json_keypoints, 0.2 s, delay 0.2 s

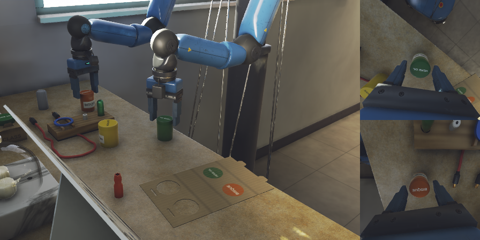R 554 -236 67, 0 0 -100, 100 4 0, 66. L 518 118 67, 0 0 -100, -30 95 0, 66. Base. Camera 1191 780 499, -68 -60 -42, -67 74 2
{"right": {"points": [553.7, -235.8, 186.6, 510.6, -237.5, 66.6, 596.5, -234.2, 66.5]}, "left": {"points": [518.4, 117.7, 186.5, 505.5, 158.7, 66.5, 531.0, 76.6, 66.5]}, "base": [0.0, 0.0, 0.000]}

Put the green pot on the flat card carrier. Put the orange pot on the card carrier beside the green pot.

{"right": {"points": [552.2, -234.5, 173.7, 519.7, -235.8, 53.7, 584.9, -233.2, 53.7]}, "left": {"points": [517.6, 119.2, 173.3, 507.9, 150.0, 53.3, 527.3, 88.2, 53.3]}}
